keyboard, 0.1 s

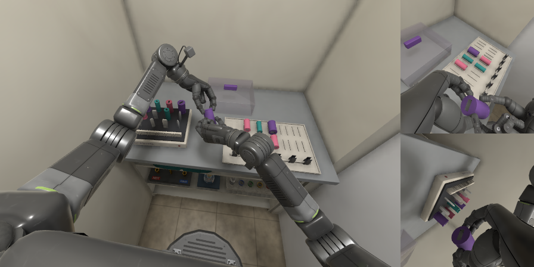R 38 454 420, -9 19 98, -95 27 -14, 32, tips 14 23 124, 24 70 125, 6 70 125, -10 43 56, -22 42 51. L 25 425 455, 29 68 -68, -72 -32 -62, 30, tips 15 -24 124, 24 -69 125, 6 -70 125, -10 -40 63, -21 -39 57. Base. Head 9 51. Camera 642, 0 78 62, 100 0 0

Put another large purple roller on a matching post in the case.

R> f1 z2 index 0 1 0 L> x15 ring 0 0 -1
